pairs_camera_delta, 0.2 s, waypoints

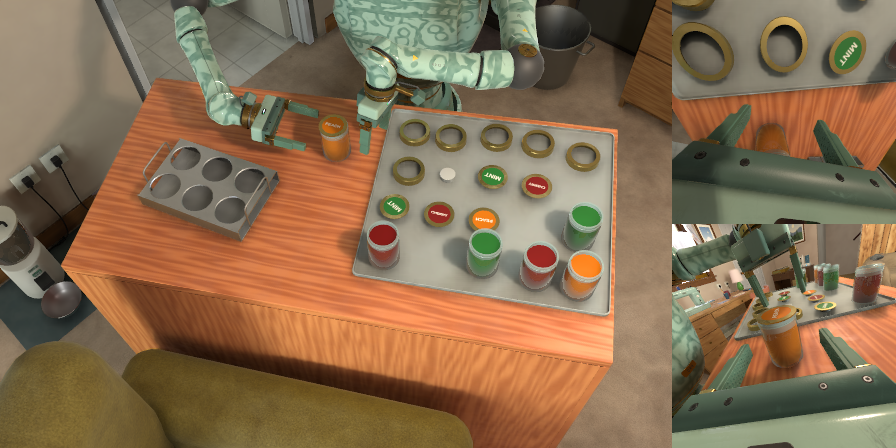R -68 -223 1612, 96 26 -10, -28 82 -51, 94. L 88 -200 1552, -4 66 75, -48 65 -59, 88. Base. Camera 1297, -9 -54 -84

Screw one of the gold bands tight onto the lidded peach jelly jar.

R: position x=+6 y=+2 z=+1 rotation rx=+0.0 ry=+0.0 rz=+0.1 | L: position x=+23 y=+14 z=+3 rotation rx=+3.1 ry=-14.0 rz=-20.5 | base forward=+0 left=+0 turn_left=+0.0
